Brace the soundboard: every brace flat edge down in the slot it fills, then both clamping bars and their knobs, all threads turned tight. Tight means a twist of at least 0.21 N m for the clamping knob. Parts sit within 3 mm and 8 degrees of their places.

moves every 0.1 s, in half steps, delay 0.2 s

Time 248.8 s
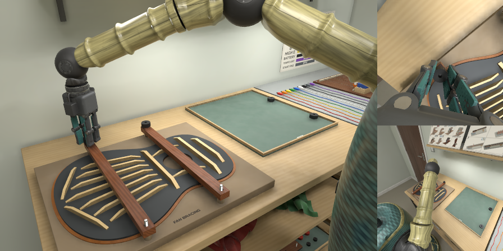C527 R421606443501600500598499479037e535512433

R499500497500390500500e508520536
R500502500498390499500
R501500503498392499500
R501500498500392500500e506522528
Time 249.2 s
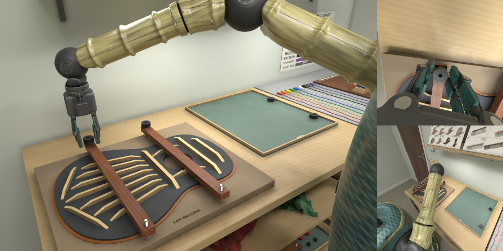C527 R421606443500600500580500560038e537516441

R499498497500392500500
R500500500498394499500
R500500500498396499500e506522523
R500500500500396500500
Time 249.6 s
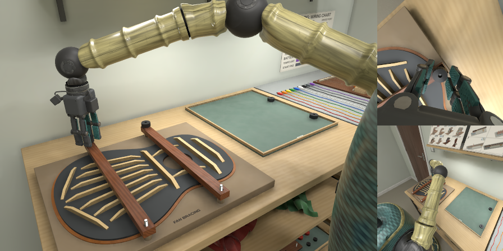C527 R421606443500600500511500599038e538521446

R500502500500396500500e505522521
R501500498500396500500
R501500498500396500500
R500500500500396500500e502524517
